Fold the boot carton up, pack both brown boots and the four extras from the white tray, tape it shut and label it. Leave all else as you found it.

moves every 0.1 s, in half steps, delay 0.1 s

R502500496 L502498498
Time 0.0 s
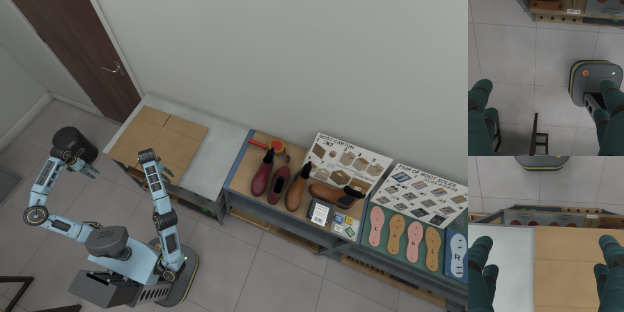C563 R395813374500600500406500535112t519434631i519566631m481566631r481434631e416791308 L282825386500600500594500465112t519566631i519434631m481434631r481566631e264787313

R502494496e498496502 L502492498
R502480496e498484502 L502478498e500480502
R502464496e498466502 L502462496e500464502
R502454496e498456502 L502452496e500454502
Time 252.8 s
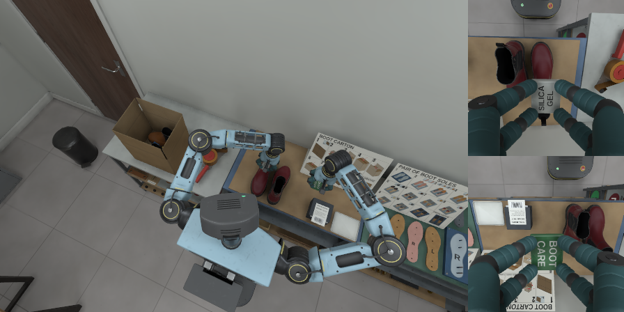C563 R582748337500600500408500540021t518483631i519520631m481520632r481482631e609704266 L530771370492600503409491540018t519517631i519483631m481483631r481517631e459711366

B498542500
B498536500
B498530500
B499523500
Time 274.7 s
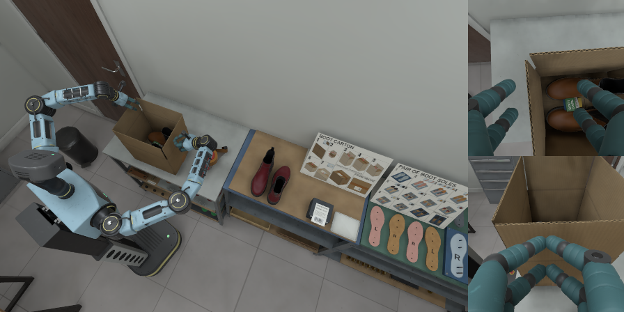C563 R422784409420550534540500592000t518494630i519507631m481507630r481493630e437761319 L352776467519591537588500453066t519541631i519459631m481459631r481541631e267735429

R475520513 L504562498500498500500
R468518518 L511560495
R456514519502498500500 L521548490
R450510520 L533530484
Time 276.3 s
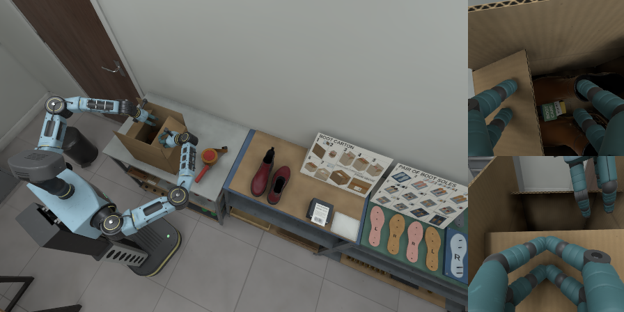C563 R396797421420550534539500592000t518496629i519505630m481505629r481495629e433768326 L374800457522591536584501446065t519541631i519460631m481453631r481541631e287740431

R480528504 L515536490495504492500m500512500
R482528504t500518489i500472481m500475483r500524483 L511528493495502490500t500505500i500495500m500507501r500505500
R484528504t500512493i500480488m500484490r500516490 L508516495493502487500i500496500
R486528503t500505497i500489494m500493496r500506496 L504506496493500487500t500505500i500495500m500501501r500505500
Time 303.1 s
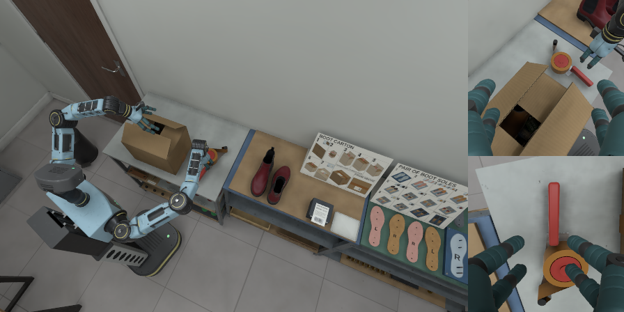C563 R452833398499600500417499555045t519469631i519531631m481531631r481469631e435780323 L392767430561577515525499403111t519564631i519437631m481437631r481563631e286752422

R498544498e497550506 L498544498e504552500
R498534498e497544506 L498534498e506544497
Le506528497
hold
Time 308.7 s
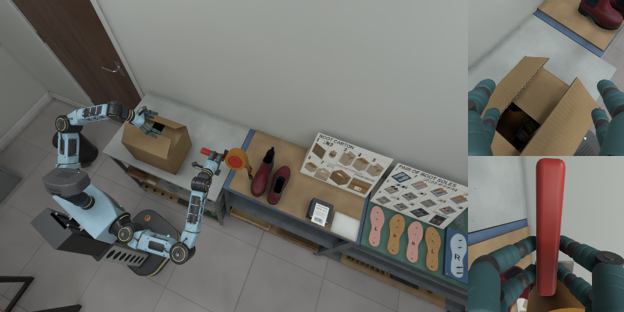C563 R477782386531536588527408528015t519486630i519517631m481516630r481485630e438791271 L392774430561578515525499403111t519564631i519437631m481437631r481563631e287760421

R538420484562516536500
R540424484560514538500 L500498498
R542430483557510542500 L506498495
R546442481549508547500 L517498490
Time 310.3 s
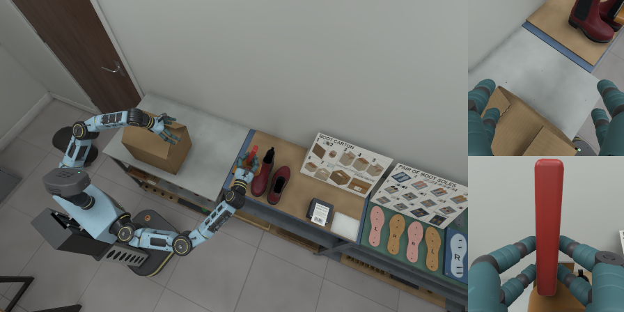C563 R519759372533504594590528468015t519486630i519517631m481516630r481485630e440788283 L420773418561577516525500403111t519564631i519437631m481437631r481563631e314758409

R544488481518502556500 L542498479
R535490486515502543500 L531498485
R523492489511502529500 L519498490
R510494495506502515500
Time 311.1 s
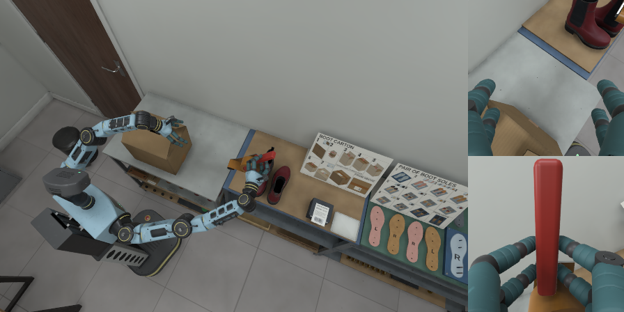C563 R528758369532504595576558472015t519486630i519517631m481516630r481485630e440781299 L428773415562577516525500403111t519564631i519437631m481437631r481563631e322760403

hold
Ri500456465
R490496499500500502500
L492498501
hold
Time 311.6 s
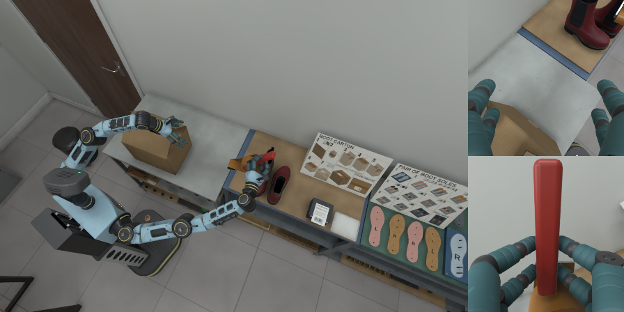C563 R528758369532505595576558472015t519486630i519517630m481516630r481485630e440781299 L428773415562577516525500403111t519564631i519437631m481437631r481563631e322760403

hold
hold
L494498499
B499506500
B497516499
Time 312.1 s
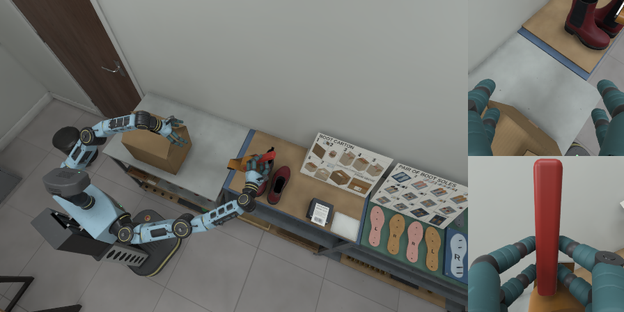C563 R528759369532505595576559472015t519486630i519516630m481516630r481485630e439781299 L428773415562577516525500403111t519564631i519437631m481437631r481563631e321760404

B495527497
B493537496
B492547496
B490555496
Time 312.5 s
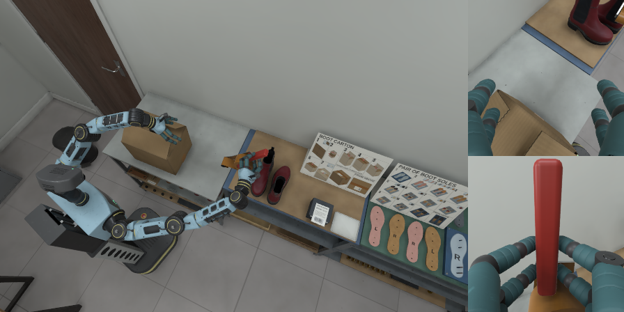C563 R514758374533505594576558471015t519486630i519516630m481516630r481485630e425781304 L415773422563577515524500403111t519564631i519437631m481437631r481563631e308760411

R490498499 B489561495
B489565495
L494498499 B489566494
B488566494
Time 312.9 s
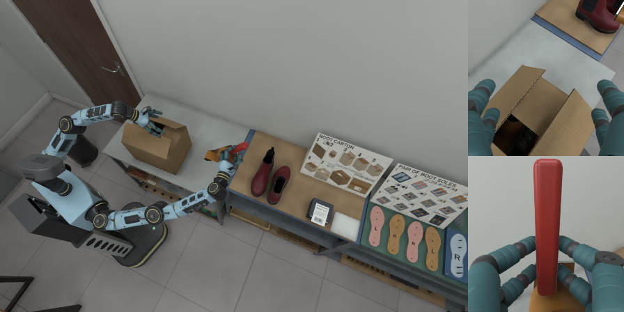C563 R491758384534505594575558470015t519486630i519516630m481516630r481485630e401781317 L392773433563577514523500403111t519564631i519437631m481437631r481563631e286760424

Rt500528485m500457466 B488564495
B489560495
B491554495
B492546496
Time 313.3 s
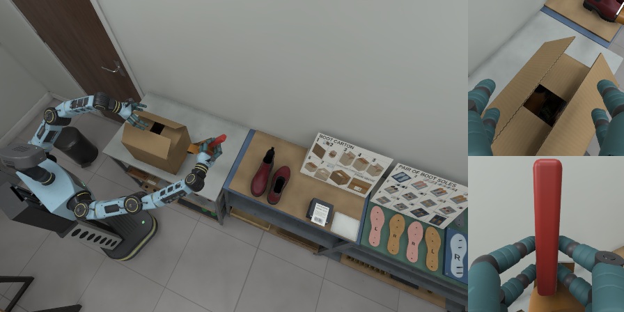C563 R468758394536505593575558468015t519485630i519516630m481516630r481485630e377781327 L370773444563576513521500402111t519564631i519437631m481437631r481563631e264760436

B494537497
B495526498
B497515499
hold
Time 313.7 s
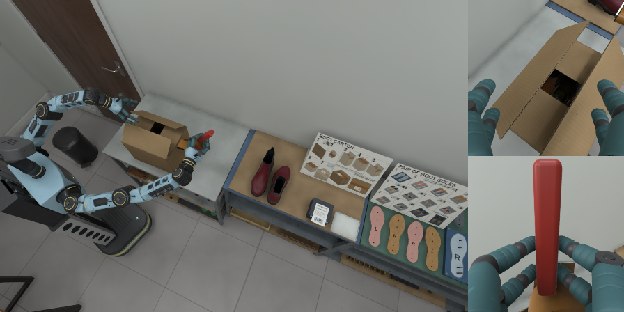C563 R457758399536505593575558468015t519485630i519516630m481516630r481485630e367781333 L360773450563576513520499402111t519564631i519437631m481437631r481563631e254760442

hold
hold
hold
hold
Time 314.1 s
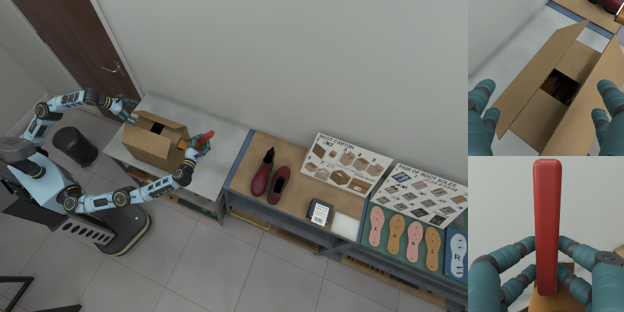C563 R459759398536505593574559468015t519485630i519516630m481516630r481485630e367781333 L361773449563577513520500402111t519564631i519437631m481437631r481563631e254760442

hold
hold
hold
hold
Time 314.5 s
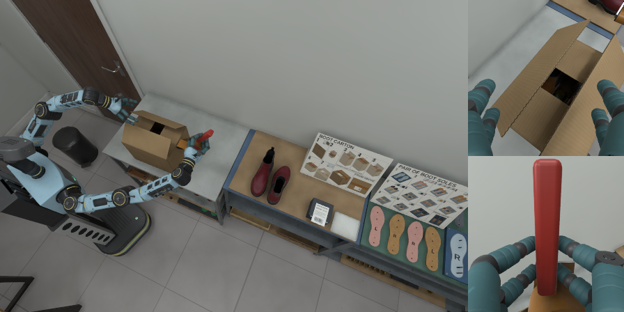C563 R458758398536505593575558468015t519485630i519516630m481516630r481485630e367781333 L360773449563577513520500402111t519564631i519437631m481437631r481563631e254760442

hold
hold
R487504495502502500500 L492500499
R485514490504502500500 L494504499
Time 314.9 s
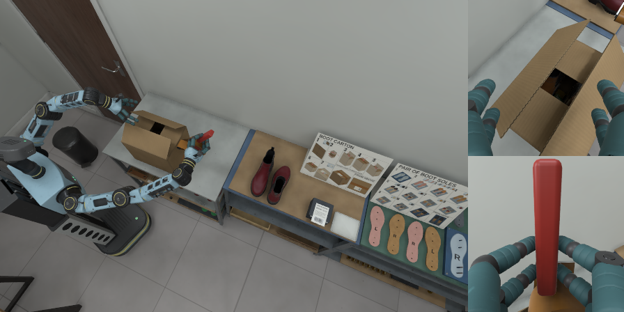C563 R458758399536505593575558468015t519485630i519516630m481516630r481485630e367781333 L360773449563577513520500402111t519564631i519437631m481437631r481563631e254760442

R489534491506502499500 L496510496
R494552499506502499500 L496518496
R500572516 L494528499
R501584532 L494540501
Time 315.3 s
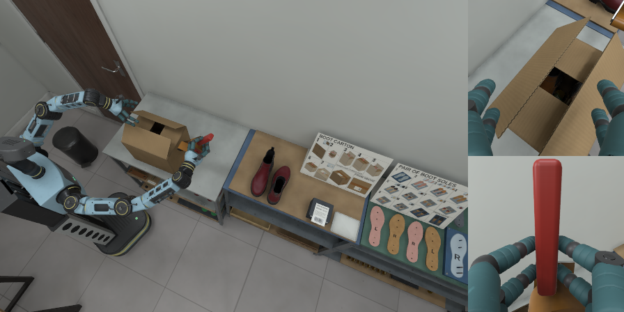C563 R458767398538501592574559468015t519485630i519516630m481516630r481485630e368790322 L360776449563577513521500402111t519564631i519437631m481437631r481563631e253760444

R500586536502500500500 L494550501
R494580535 L494558499500498500500
R483566526e501546492 L494566497e498512516
R472552517500500500500 L494572497e492518521
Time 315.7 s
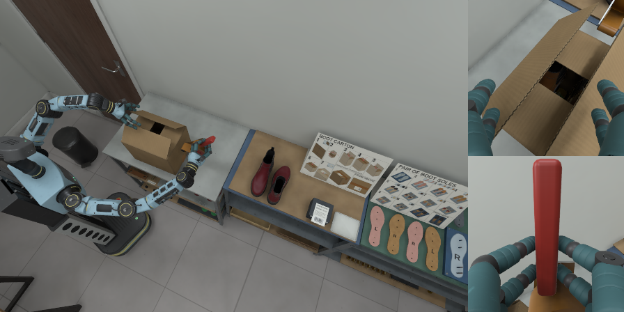C563 R458781405538501592575559469015t519485630i519516630m481516630r481485630e369798322 L360785449563576514521500402111t519564631i519437631m481437631r481563631e251763448

R465540512 L494574497e494522523
R465532512 L494574499e498524522
R471526509e497524486 L494570501m500501501e500522518
R479518506 L496564500
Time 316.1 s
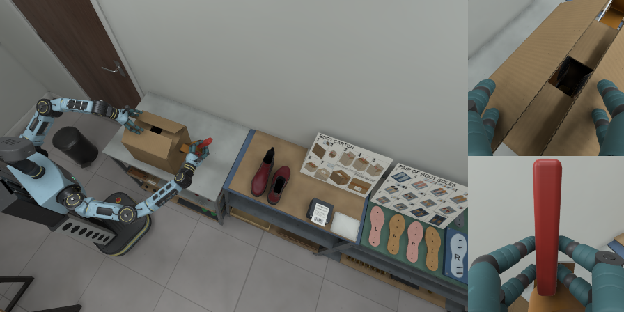C563 R453788406538501592575559468015t519485630i519516630m481516630r481485630e368803316 L360798449563576514521500402111t519564631i519437631m481436630r481564631e249765452

R486510503 L496554500m500502501
R492502503 L498544500r500499500
L498534500
L498526500
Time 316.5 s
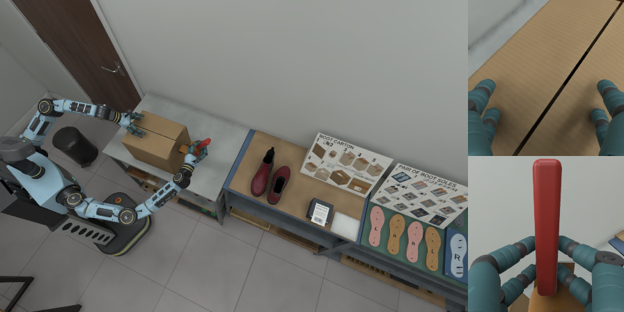C563 R452790407538501592575559469015t519485630i519516630m481516630r481485630e367804316 L360805448563576514522500402111t519564631i519437631m481436631r481562631e249768454

Lm500502501
Rt500527486i500456464m500457465
L498508502
Lr500501500
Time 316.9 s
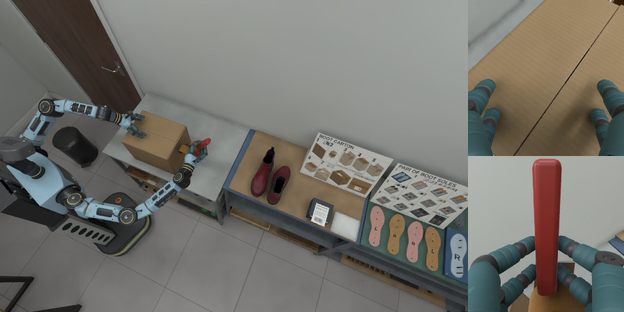C563 R452790407538501592575559469015t518485630i519516630m481516630r481485630e367804316 L360806448563576514522500402111t519564631i519437631m481437631r481562631e249768454

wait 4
R496496504
hold
Lr500501499
R498498500
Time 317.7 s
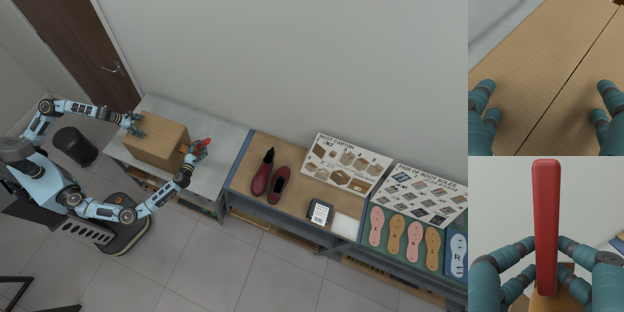C563 R452790407538501592575559469015t518485630i519516630m481516630r481485630e367804316 L360806449563576514522500402111t519564631i519437631m481437631r481563631e249768454

hold
Lm500502500
R494496503 Lr500501500
R488494503
R481488506
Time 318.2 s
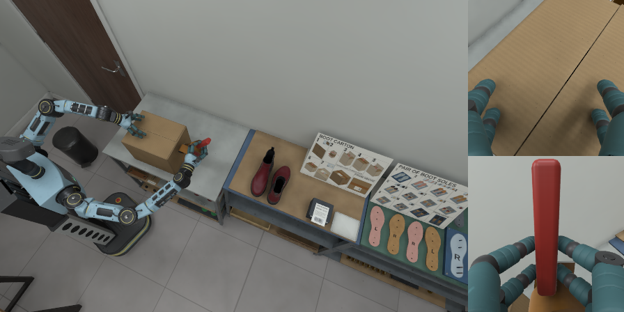C563 R452790408538501592575559469015t518485630i519516630m481516630r481485630e367804316 L360806449563577514522500402111t519564631i519437631m481437631r481563630e249768454

R473484509 Lr500501501
R465480512
R459478514 Lm500501501
R459474514i499457465m499456464r499541469
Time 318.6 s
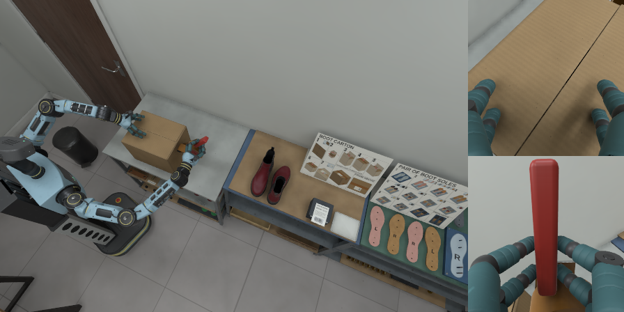C563 R448788409539501592575558468015t518485630i519516630m481517630r481486630e367803312 L360806449563577514522500402111t519564631i519437631m481437631r481563631e249768454

R465470512t501528485i499457466m499455464r499539470
R473464511
R483458508i499457466m499453464r499537472
R487452505503500506500 Lr500501499
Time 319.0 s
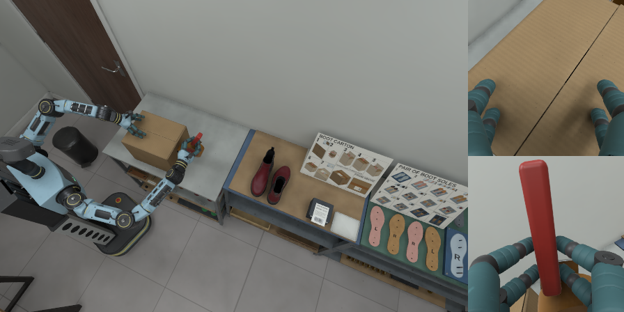C563 R444783410539501592576556468015t517484630i519515630m481520631r481489629e366801311 L360806449563577514522500402111t519564631i519437631m481437631r481563632e249768454

R489448505503500506500
R483446506500500502500 Lm500502501
R473444511500500496500
R460442518495500489500
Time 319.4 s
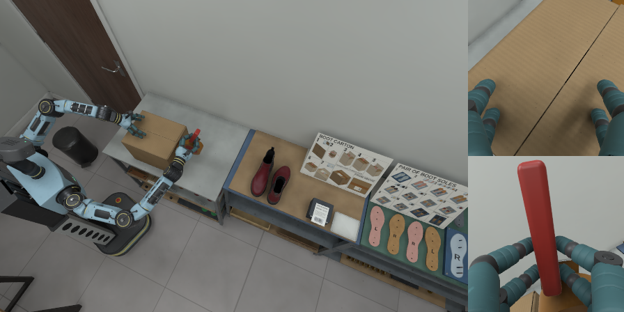C563 R442775411539501592577554467015t517484630i519515630m481520631r481489629e367798311 L360806449563577514522500402111t519564631i519437631m481437631r481563631e249768454

R444442524492500479500t502529485i499458467m499453463r499536473
R431446530489498471500
R421450533486498467500
R415456535486498465500i499458467m499453463r499536473
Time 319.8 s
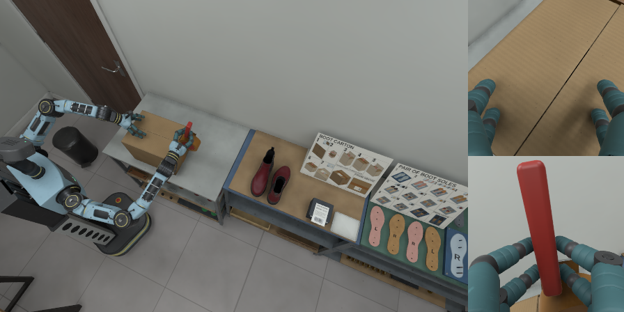C563 R434766414539501592585537463015t517484630i519515630m481520631r481489629e366795310 L360806449563577514522500402111t519564631i519437631m481437631r481563631e249768454

R412462538486500465500i499458467m499452463r499536473
R412470538486500465500i499458467m499452463r499536473
R410478540484500464500i499458467m499452463r499536473e498484498
R412488540484498464500i499458467m499452463r498536473
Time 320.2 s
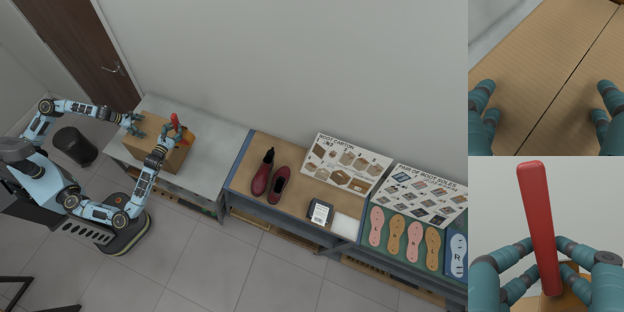C563 R420760420540500592591510461015t517484630i519515630m481520631r481489629e366793309 L360806449563577514522500402111t519564631i519437631m481437631r481563631e249768454

R412494540484498464500i499458467m499453463r498536473
R412500538484498464500i499458467m499453463r498536473 Lr500501500
R412506538484498464500i498458467m499453463r498536473
R414514538484500464500i498458467m499453463r498536473
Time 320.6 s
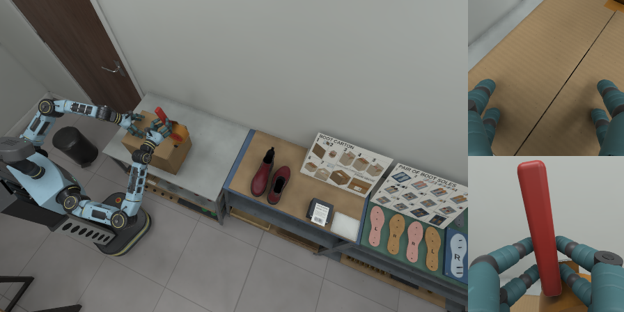C563 R406760426540501592590481461015t517484630i519515630m481520630r481489629e366792310 L360806449563577514522500402111t519564631i519437631m481437631r481563631e249768454

R414522538484500464500i498458467m498453463r498536473
R416528537484500464500i498458467m498453463r498536473
R418534537484498466500i498458467m498453463r498536473
R421538537484498467500t502529485i498458467m498453463r498537473
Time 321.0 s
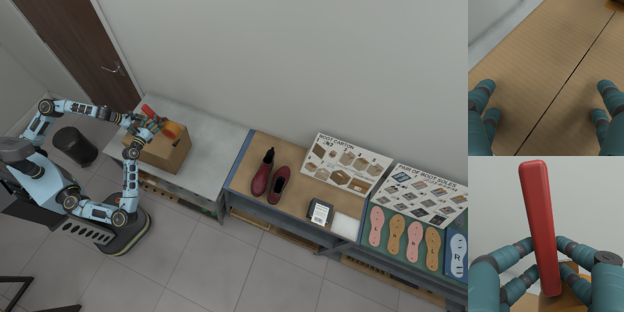C563 R392762432540500592582455464015t518484630i519515630m481519630r481488630e366792312 L360806449563576514522500402111t519564631i519437631m481437631r481563631e250768454

R425538534487498471500i498458467m498454463r498537472e505498524 Lm500502501
R431534532489500477500i498458467m498454463r498537472 L494502501
R437530529492500483500i498458467m498454463r498537472 L488494503
R444524524493500489500i498458467m498454463r498537472 L475476507
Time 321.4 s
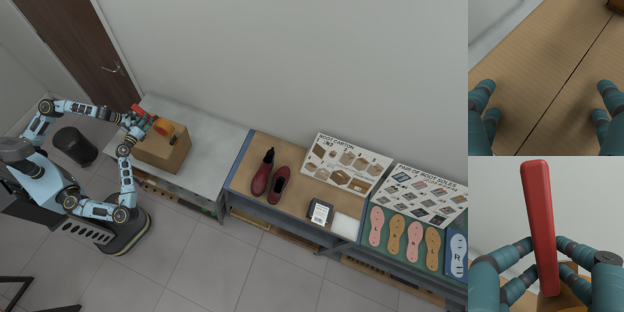C563 R380768437540500592571437469015t518484630i519515630m481519630r481488630e367792316 L360806449563576514521500402111t519564631i519437631m481437631r481564631e249768454

R450518522495500492500i498458467m498454463r498537473 L459452509e465474512
R458514517498500496500i498458467m498454463r498537473 L441426510m500499500r500499500e451466513
R463512514498500498500i498458467m498454463r498537473 L427410512m500499499e439462515
R467512512i498458467m498454463r498537472 L421400515500502500500m500498499e435466513
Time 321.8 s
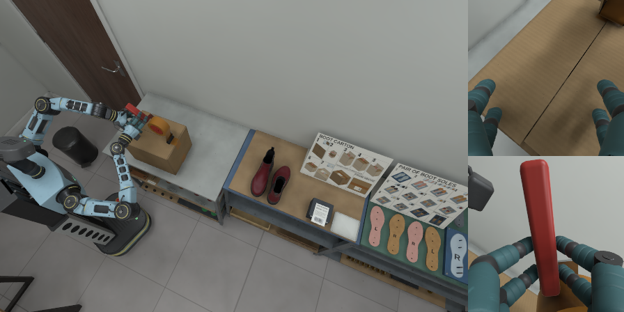C563 R372771441540500592566430471015t518484630i519515630m481519630r481488630e368792320 L353798450563576514521500402111t519564631i519437631m481438632r481564631e241763456

R469510513500500502500i498458467m498454463r498537472 L419392517m500499499
R466510516500500500500i498458467m498454463r498537472 L423388516500502498500
R464512516498500500500i498458467m498454463r498537473 L431384512501500494500
R460512518498500500500i498458467m498454463r498537473 L445378508503500490500
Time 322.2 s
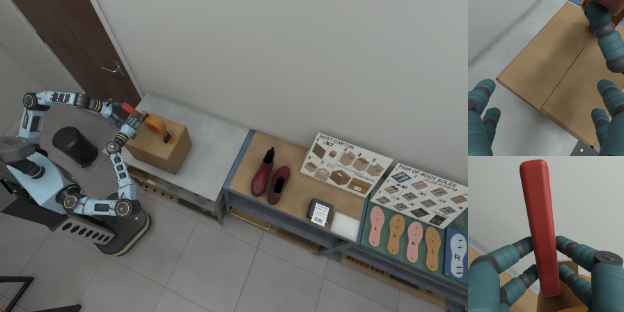C563 R366772443540500592564428472015t518484630i519515630m481519630r481488630e368792323 L339780453564576513520500402111t519564631i519437631m481437631r481563631e230758458

R454514519498500498500i498458467m498454463r498537473 L458374503502500486500e472468483
R448514522498500498500i498458467m498454463r498537473 L470370499504500483500e482466478
R446516522498500498500i498458467m498454463r498537473 L477368496504500481500e489466473
R444514522498500498500i498458467m498454463r498537473 L479368496504500479500
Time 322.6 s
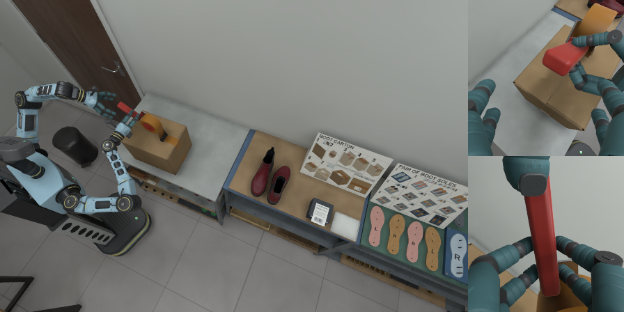C563 R358774447539500592561425474015t518484631i519515630m481519630r481488630e369791330 L333758454570570515520500402111t519564631i519437631m481437631r481563631e226753455

R442516524500500498500i498458467m498454463r498537473 L481374496504500479500
R439514527500500498500i498458467m498454463r498537473 L483388496504500479500
R435514527500500500500i498458467m498454463r498537473e491494563 L485408496504500483500
R429512530498500500500i498458467m498454463r497537473e487488568 L490434497503500488500
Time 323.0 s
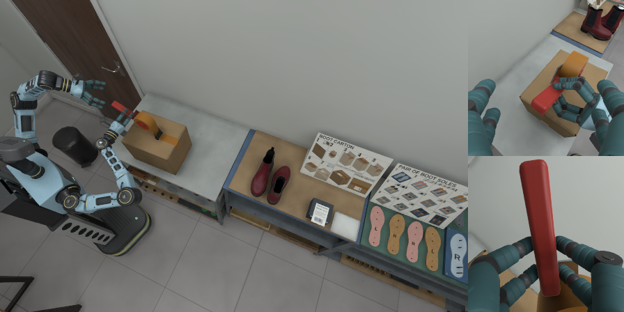C563 R349776451540500592557422475015t518484631i519515630m481519630r481488630e368790339 L330737453578561516520499402111t519564631i519437631m481437631r481563631e226749450

R421510533i498458467m498454463r497537473e482488576 L494460497
R417508535500500502500i498458467m498454463r497537473e477490583 L496482500502498496500
R413508536i498458467m498454463r497537473e471490586
R413508536500500502500i498458467m498454463r497537473
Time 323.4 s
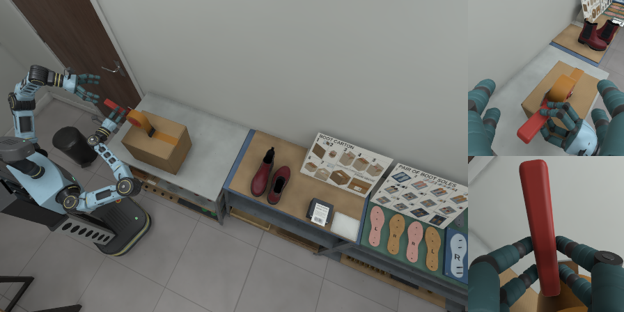C563 R336777456540500592555420477015t518484631i519515630m481519630r481488630e364787352 L329730453580558517521500402111t519564631i519437631m481437631r481563631e226747449

R411508536i498458467m498454463r497537473
R413508536500500504500i498458467m498454463r497537473
R413508536500500504500i498458467m498454463r497537473e450492580
R417508533i498458467m498454463r497537473e447488572
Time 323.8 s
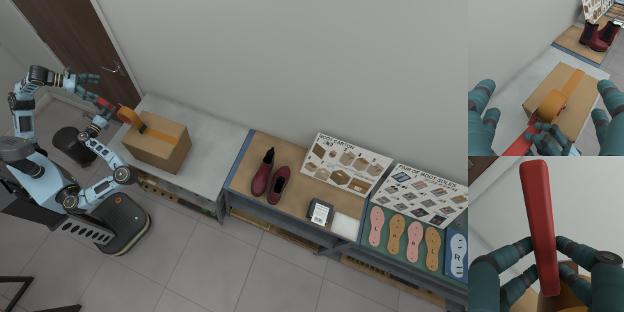C563 R321778463540500592553418477015t518484631i519515630m481519630r481488630e357785366 L329730453580557517521500402111t519564631i519437631m481437631r481563631e226747449

R421506531502500504500i498458467m498454463r497537473
R429504528i497459467m498454463r497537473
R440504523t502530484i497459467m498454463r497537473
R454504517i497458467m498454463r497537473
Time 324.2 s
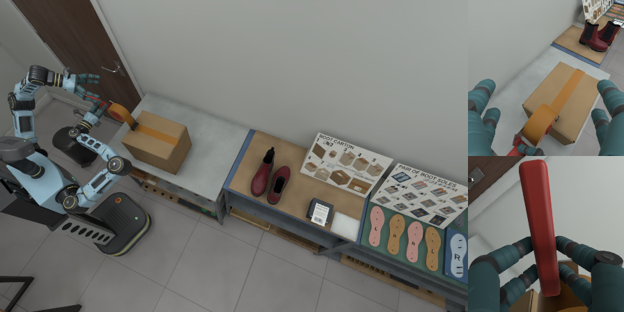C563 R308779468540500592552418477015t518484631i519515630m481519630r481488630e349783377 L329730453580557517521500402111t519564631i519437631m481437631r481563631e226747449

R467502512i497458467m498454463r497537473
R481502506i497458467m498454462r497537473
R490502503i497459468m498454463r497537473
R498504500501500506500i497459468m498454463r497537473
